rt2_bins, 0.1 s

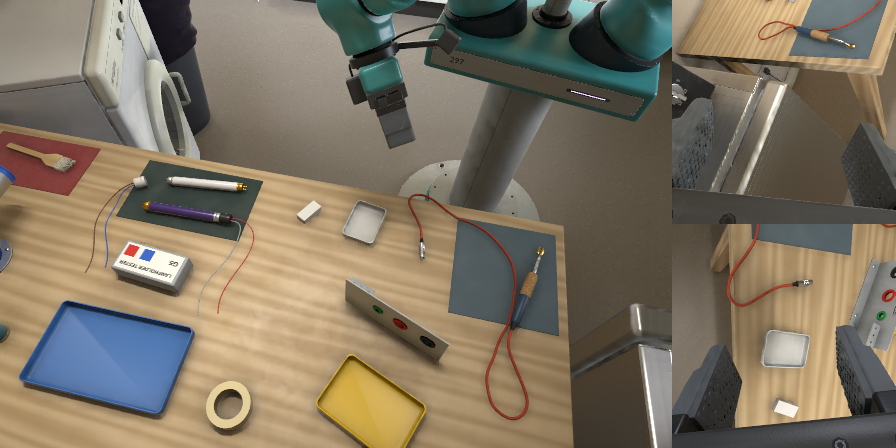R 577 -172 156, 30 51 -81, 80 33 51, 70. L 483 303 206, 71 -55 -45, -69 -38 -62, 94. Camera 1039 -56 628, -49 -23 -84, -41 91 -1

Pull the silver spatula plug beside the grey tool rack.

0 130 133 123 114 119 152 65 128 128 128 128 128 128 0
